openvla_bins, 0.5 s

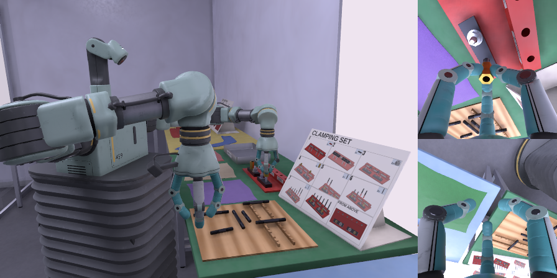R -21 153 623, 3 98 20, -9 -20 98, 40, tips 0 -29 147, 24 14 147, -24 14 147. L 249 134 1318, 3 98 20, 96 -8 26, 13, tips 0 13 146, 14 -8 146, -13 -8 146. Base. Camera 486, -3 -98 -20

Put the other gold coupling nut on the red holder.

128 128 128 128 128 128 72 128 128 128 128 128 128 128 128 128 129 137 130 128 128 128 0 128 128 128 128 128 128 128 128 128 128 128 128
